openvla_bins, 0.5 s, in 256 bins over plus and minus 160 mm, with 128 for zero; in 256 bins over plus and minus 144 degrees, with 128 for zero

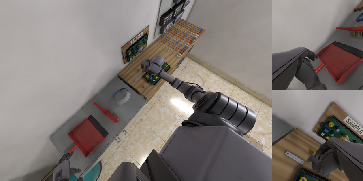R 80 -202 865, 0 36 93, -66 -70 27, 13, tips 15 33 124, 22 60 125, 5 60 125, -12 42 56, -28 39 52. L -385 448 567, -9 37 92, 63 74 -24, 96, tips 15 12 123, 26 -105 124, 5 -106 125, -16 -106 122, -40 -102 103. Base. Camera 1665, 0 -36 -93

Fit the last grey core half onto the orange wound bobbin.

128 128 128 128 128 128 1 128 128 128 128 128 128 128 128 128 128 128 128 128 128 128 128 128 128 128 128 128 255 128 128 128 128 128 128 128 128 128 128 128 128 128 128 128 111 112 128
